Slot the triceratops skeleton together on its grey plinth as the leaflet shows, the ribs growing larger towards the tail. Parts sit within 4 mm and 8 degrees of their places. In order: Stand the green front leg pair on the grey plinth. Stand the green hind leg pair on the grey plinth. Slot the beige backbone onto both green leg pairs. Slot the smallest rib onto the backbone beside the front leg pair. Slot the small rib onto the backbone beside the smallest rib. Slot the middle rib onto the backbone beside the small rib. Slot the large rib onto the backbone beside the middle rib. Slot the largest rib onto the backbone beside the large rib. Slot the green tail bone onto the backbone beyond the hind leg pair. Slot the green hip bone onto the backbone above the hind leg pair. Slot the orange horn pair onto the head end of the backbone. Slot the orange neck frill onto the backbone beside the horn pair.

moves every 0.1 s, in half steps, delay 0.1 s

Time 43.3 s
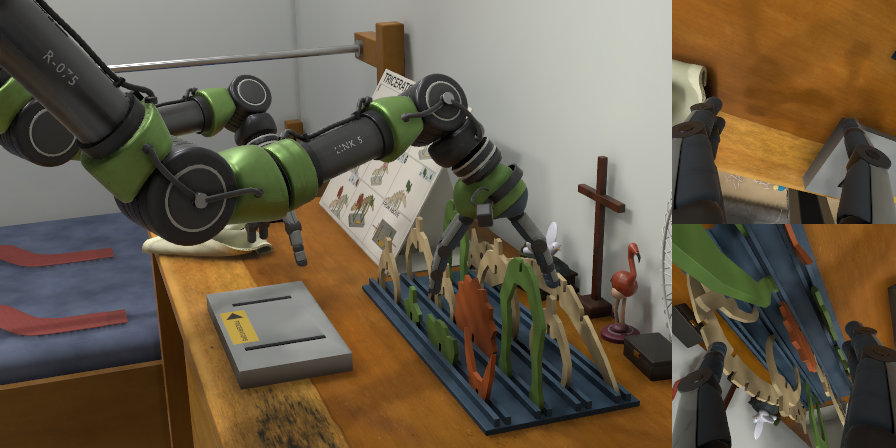C519 R544619539504600503401504515126t500425646i512574647m488574647e453571490 L470636625504600502552500415126t500575645i512426647m488426647e391574584

R497498499 L499498498
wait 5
R498496496t500501500i500499500m500499500 L497498499502502499500t500499500i500501500m500501500
R498482496t500509500i500491500m500491500 L498492496505508497500t500491500i500509500m500509500
R498464496502502499500t500512500i500488500m500488500 L498486496511516495500t500488500i500512500m500512500
R496438491504504500500t500511499i500489499m500489499 L502476495520528490500t500489500i500511500m500511500
R490418480508506503500t500510499i500490499m500490499 L502470495528538489500t500489500i500511500m500511500
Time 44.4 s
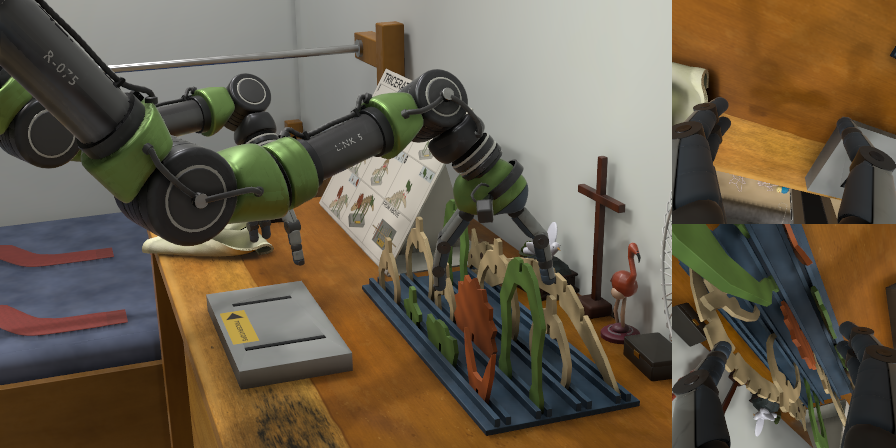C519 R544617539505600504401504515115t500433646i512565647m488565647e453571489 L470635625505600505549501413116t500567646i512434647m488434647e390574584

R480398463516508506500t500511500i500489500m500489500 L502460495535548485500t500489500i500511500m500511500
R470390448522510509500t500506500i500499500m500499500 L500456496539556484500t500489500i500511500m500511500
R458390431529512510500t500509501i500493501m500493501 L497452495541560483500t500498500i500502500m500502500
R450396420532512511500t500503500i500497500m500497500 L493452495543560484500t500488500i500509500m500509500
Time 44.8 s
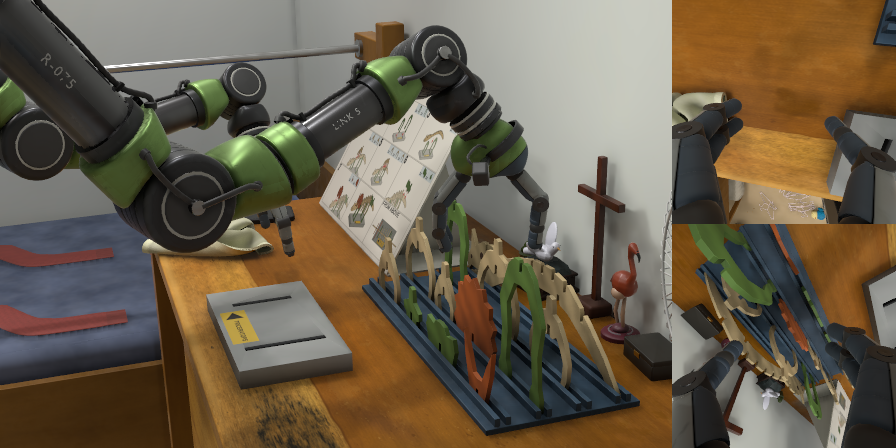C519 R541602535503599511402500519092t500445645i512554647m488554647e453572486 L471629625517597520526515405089t500554646i512448647m488448647e387577579

R441406411534510510500t500504500i500496500m500496500 L489452496543560484500t500499500i500501500m500501500
R432414406534508510500t500500499i500501500m500501500 L486452498544560485500t500488500i500510500m500510500
R426424402534506510500t500512499i500491500m500491500 L484454499542562486500t500502500i500500499m500500499
R423434404531506509500t500501500i500497500m500497500 L480456501543562488500i500499500m500499500
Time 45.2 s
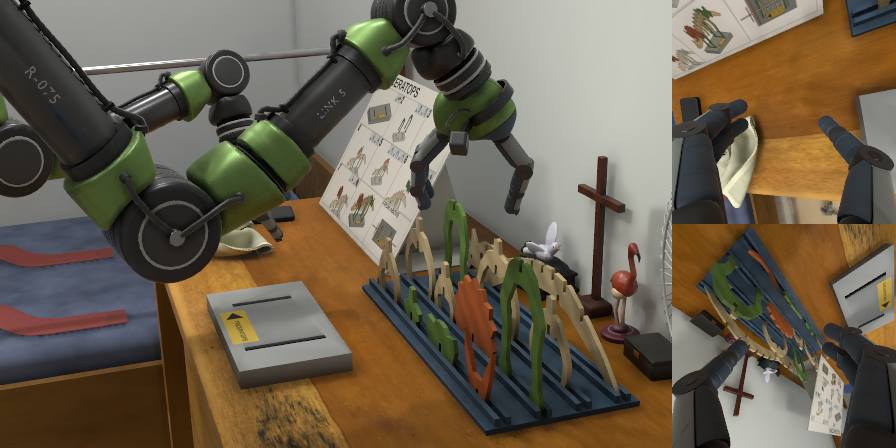C519 R532585521499595530404491525084t500450646i512551647m488551647e450577477 L470621625536587534494539408077t500547646i512453647m488453647e381581573

R426446411528504507500t500508500i500493500m500493500 L479458501543562488500t500505499
R433456421522504505500t500495501i500502500m500502500 L477460502544562490500i500498500m500498500
R446470439518502505500t500496500 L475462503542564491500
R460480455512502503500 L473464504541564493500
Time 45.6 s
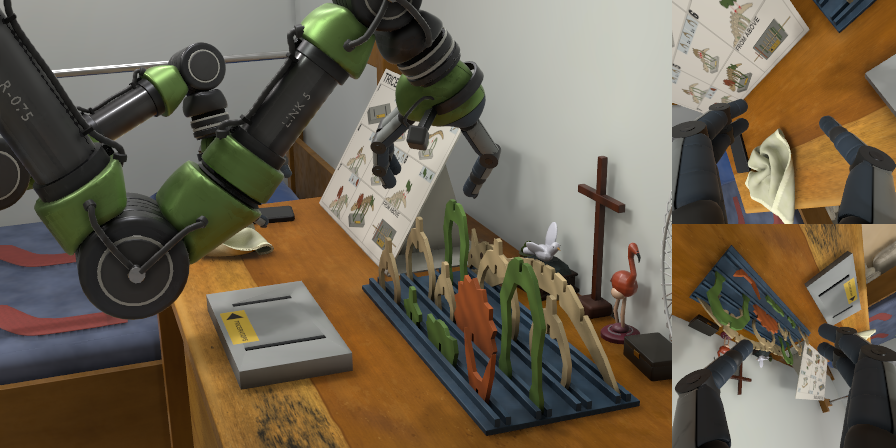C519 R520575506496589546405483525073t500456646i512545647m488545647e444581467 L467613625555574538467561428079t500549645i512452647m488452647e374584568

R476488474 L471468505540564496500
L471470505541566498500
R496498495501500502500 L470472503539566499500
L470472503540566501500
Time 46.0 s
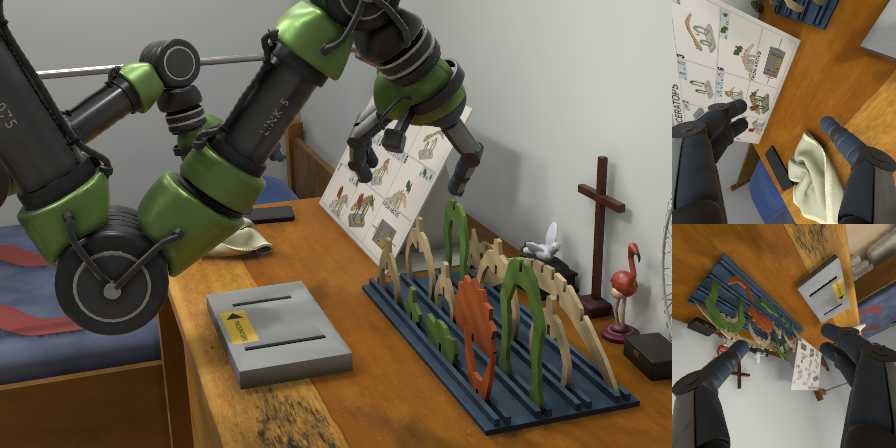C519 R515572500496586551405480525080t500451645i512548647m488548647e442582464 L463607626571564530448576461080t500549645i512452647m488452647e368586565

L470472501538566501500
L470472501538566504500
L470472501538568504500
L470470501537568507500
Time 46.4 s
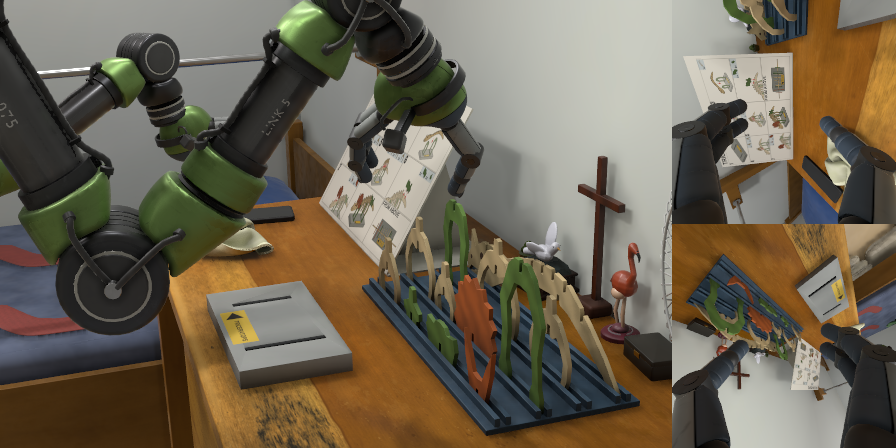C519 R515572500495586551405480525080t500451645i512548647m488548647e442582464 L459603626579559515440580502080t500549645i512452647m488452647e364587564

L470468501537568507500
L470464501537566509500
L469462500537566509500
L470458501536566509500
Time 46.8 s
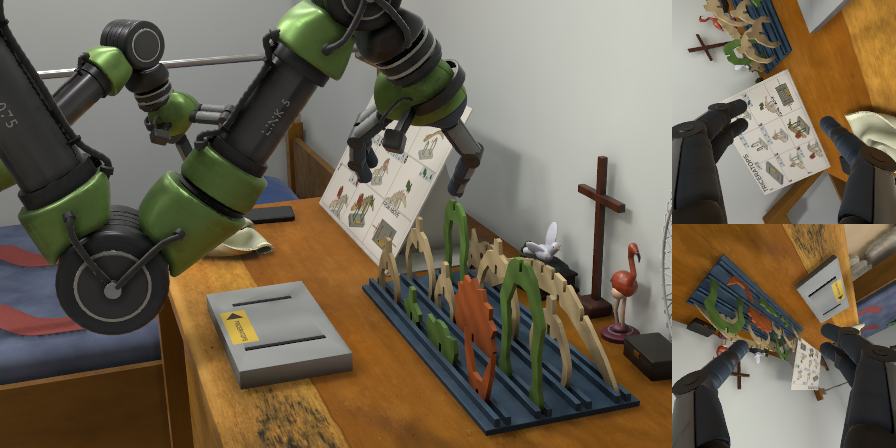C519 R515572500495586551405480525080t500451645i512548647m488548647e442582464 L454598626579561496446573541080t500549645i512452647m488452647e364587565

R497498499 L470454501536568509500
L470450501537568511500
L468448502538568510500
L468444502538566510500
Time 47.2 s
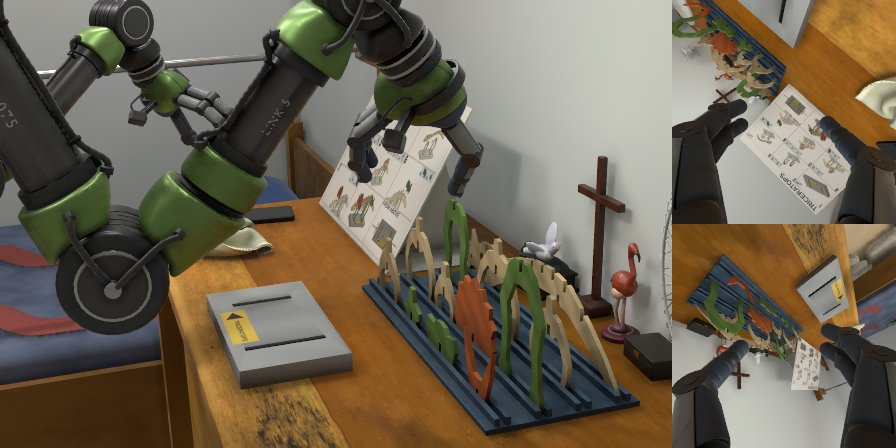C519 R515572500495586551405480525080t500451645i512548647m488548647e442582464 L449590626571568480465558574080t500549645i512452647m488452647e366586569

L469440504538566510500
L470438503538564510500
L472440502537558511500
L476444501531552509500
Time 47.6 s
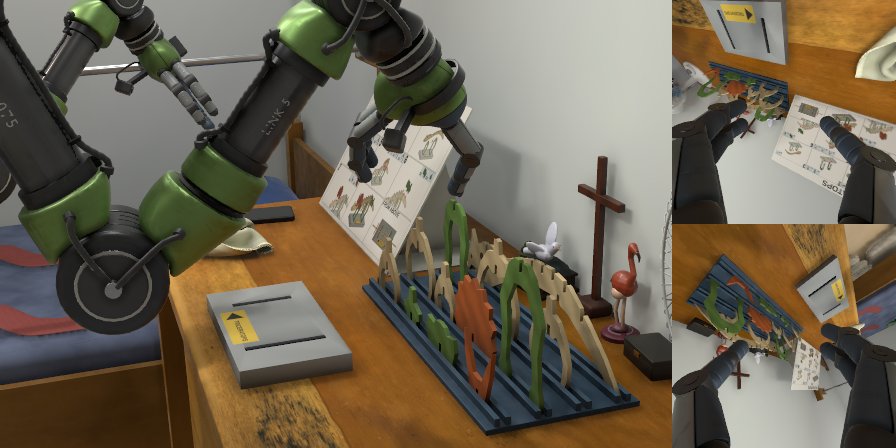C519 R515572500495586551405480525080t500451645i512548647m488548647e442582464 L444581626556578471495538592080t500549645i512452647m488452647e369584574

L480454501526540508500
L485464501520530504500
L489480501512518503500
hold
